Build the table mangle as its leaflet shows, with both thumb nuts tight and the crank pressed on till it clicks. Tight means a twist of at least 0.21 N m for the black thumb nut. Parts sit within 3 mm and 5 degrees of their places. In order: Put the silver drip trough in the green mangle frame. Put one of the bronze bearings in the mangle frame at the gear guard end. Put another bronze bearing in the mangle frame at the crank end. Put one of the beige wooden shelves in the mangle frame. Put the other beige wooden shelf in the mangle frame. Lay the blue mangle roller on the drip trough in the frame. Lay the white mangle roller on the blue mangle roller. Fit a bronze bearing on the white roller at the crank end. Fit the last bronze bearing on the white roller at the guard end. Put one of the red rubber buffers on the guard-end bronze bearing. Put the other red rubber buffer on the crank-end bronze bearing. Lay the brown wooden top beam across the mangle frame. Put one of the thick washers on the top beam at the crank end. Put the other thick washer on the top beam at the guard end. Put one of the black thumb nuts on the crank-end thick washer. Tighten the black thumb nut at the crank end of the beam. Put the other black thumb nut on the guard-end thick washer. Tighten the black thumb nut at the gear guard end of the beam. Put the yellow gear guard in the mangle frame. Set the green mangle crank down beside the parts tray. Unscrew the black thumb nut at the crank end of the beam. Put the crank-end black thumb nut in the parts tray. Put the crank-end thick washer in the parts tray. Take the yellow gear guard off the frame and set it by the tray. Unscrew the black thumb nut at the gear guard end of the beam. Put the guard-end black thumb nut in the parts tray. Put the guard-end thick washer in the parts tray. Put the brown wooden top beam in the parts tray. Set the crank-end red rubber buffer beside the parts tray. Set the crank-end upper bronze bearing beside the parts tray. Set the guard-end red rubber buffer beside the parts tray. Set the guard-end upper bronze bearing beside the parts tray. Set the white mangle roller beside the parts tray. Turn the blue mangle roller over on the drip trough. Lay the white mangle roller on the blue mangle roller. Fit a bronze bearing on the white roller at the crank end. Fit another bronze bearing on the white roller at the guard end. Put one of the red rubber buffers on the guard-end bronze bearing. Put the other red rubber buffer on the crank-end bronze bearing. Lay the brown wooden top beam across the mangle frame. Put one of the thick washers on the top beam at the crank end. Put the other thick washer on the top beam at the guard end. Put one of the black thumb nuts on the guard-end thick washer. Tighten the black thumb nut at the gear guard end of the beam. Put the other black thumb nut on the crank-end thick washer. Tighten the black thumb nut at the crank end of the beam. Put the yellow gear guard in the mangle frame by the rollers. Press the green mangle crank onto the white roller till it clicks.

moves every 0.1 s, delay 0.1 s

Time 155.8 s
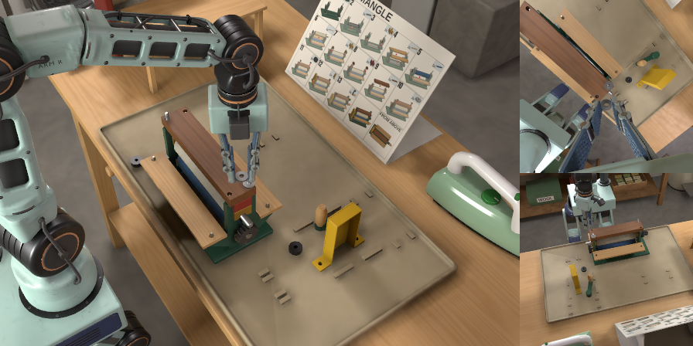C548 R483711446500600498600500500023e412616401

R467503542501512501500
R467503542501512501500
R467504542501512501500
R467504542501512501500
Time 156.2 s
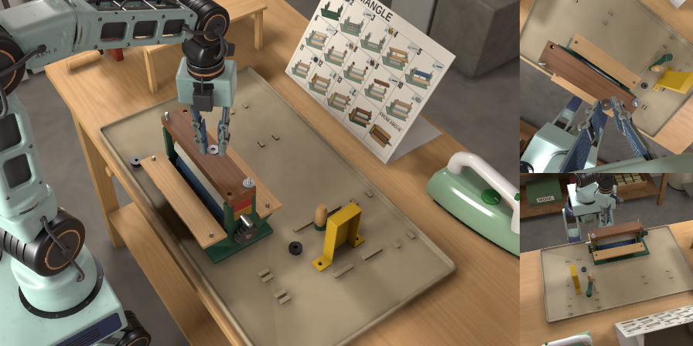C548 R471712462500600499599500484023e412616403

R468503541501512500500
R468503541501512500500
R468503540501512501500
R471503537500511501500
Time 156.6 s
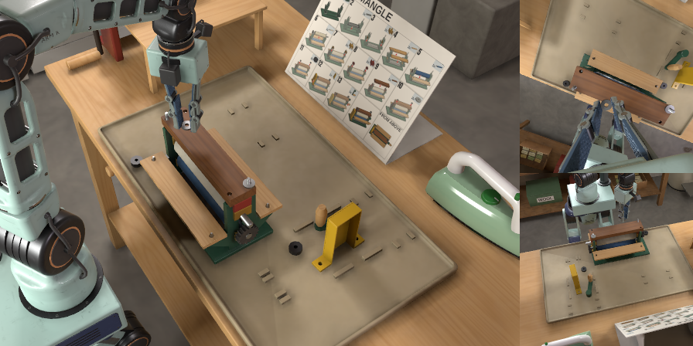C548 R455714482500600499594500465023e413617409

R475503532501509500500
R481504524501506500500
R487506516501504501500
R494507509
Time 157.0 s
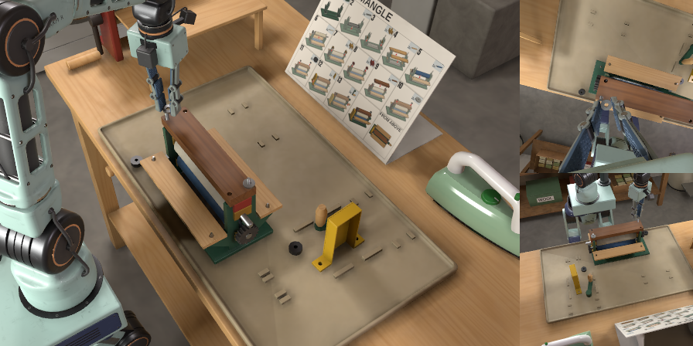C548 R448716491500600499590500457023e414617415

R498506503
R499503500
R500501500
hold
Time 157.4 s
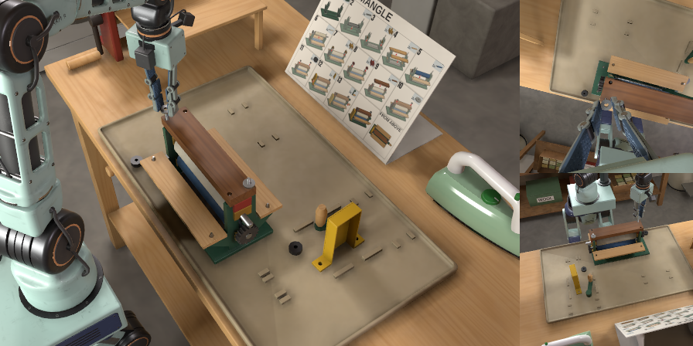C548 R447717492499600499590500457023e415618416

hold
R500501500
R500503500
R500504500
R500505500
R500505500
